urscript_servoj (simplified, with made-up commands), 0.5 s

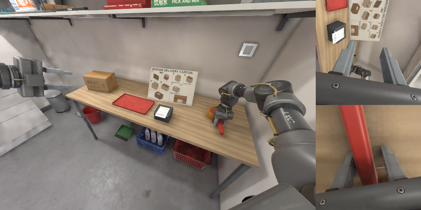R joints 94 51 -129 52 -69 28 126, 510 -600 16, -12 7 -99, 53 85 0, 42. L joints 127 54 -110 111 -27 7 23, 607 189 430, 59 -69 -42, 28 -32 91, 41. Torso joints 700. Base. Head -17 38. Camera 134 -26 608, 75 -23 -61, -30 -96 0
right: servoj([1.6401, 0.8817, -2.2535, 0.9144, -1.2002, 0.4891, 2.1934])
right: rq_move(159)
left: servoj([2.2236, 0.9511, -1.9244, 1.9459, -0.4711, 0.1221, 0.3981])
left: rq_move(161)
set_torso([0.700])
set_base([0.000, 0.000, 0.0000])
set_head([-0.2995, 0.6586])

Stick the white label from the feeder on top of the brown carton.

right: servoj([1.6432, 0.8951, -2.2438, 0.9375, -1.1931, 0.4699, 2.2038])
right: rq_move(128)
left: servoj([2.2242, 0.9522, -1.9241, 1.9469, -0.4713, 0.1223, 0.3982])
set_base([0.000, 0.000, 0.0002])
